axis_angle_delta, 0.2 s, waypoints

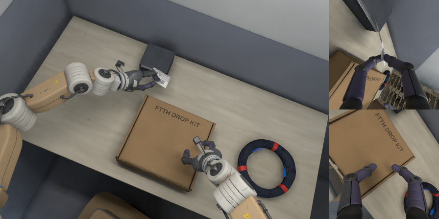R 513 -61 972, 34 38 -86, 87 -47 14, 35, tips 0 -26 146, 0 26 146. L 662 184 953, 68 -46 -57, 56 -19 81, 0, tips 0 5 146, 0 -7 146. Base. Camera 253 -13 1864, 34 11 -93, 53 -85 9

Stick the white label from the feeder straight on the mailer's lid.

right position: 1.8 0.5 -0.1; rotation: 0.21 0.95 -0.23 2.2; gripper: 2.7; thumb: 0.0 0.5 0.0; index: 0.0 -0.5 0.0
left position: -3.5 -3.7 1.4; rotation: -0.83 0.55 0.00 5.5; thumb: 0.0 -0.7 -0.3; index: 0.0 1.0 -0.4
base: 0.0 0.0 0.0
